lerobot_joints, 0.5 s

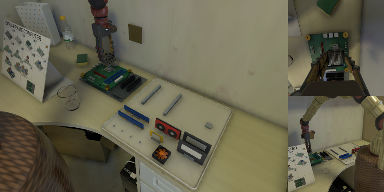R joints -2 46 26 62 -1 47 -66, 747 23 893, -1 -2 -100, 93 -36 -1, 59. Torso joints 313. Base. Camera -2 -407 1379, 70 21 -68, 29 -96 0
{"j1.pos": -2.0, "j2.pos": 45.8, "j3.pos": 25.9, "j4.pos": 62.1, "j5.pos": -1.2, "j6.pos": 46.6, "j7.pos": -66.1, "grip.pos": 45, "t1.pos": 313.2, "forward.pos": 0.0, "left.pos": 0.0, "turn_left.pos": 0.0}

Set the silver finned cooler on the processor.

{"j1.pos": -2.5, "j2.pos": 48.0, "j3.pos": 25.8, "j4.pos": 60.5, "j5.pos": -0.6, "j6.pos": 45.9, "j7.pos": -67.0, "grip.pos": 41, "t1.pos": 313.2, "forward.pos": 0.1, "left.pos": 0.0, "turn_left.pos": 0.0}
